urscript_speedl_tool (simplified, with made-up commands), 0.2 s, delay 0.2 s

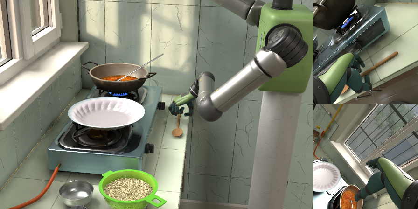R 28 217 1639, -40 92 6, -90 -38 -22, 96, tips 15 -12 123, 21 106 124, 4 106 125, -13 107 122, -28 104 102. L 135 813 1796, 0 100 1, 99 0 -10, 18, tips 17 -24 106, 17 -70 107, 6 -44 75, -10 -40 66, -21 -39 59. Camera 837, 1 39 92, 100 -3 0

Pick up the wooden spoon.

right: speedl(in_tool([0.000, 0.000, 0.000, 0.00, 0.00, 0.00]), a=5)
right: rq_move(0)
right: set_thumb([0.000, 0.000, 0.000])
right: set_index([0.000, 0.000, 0.000])
right: set_middle([0.000, 0.000, 0.000])
right: set_ring([0.000, 0.000, 0.000])
right: set_little([0.000, 0.000, 0.000])
left: speedl(in_tool([0.097, -0.009, 0.000, 0.00, 0.00, 0.00]), a=5)
left: rq_move(207)
left: set_thumb([0.000, 0.000, 0.000])
left: set_index([0.000, 0.000, 0.000])
left: set_middle([0.000, 0.000, 0.000])
left: set_ring([0.000, 0.000, 0.000])
left: set_little([0.000, 0.000, 0.000])
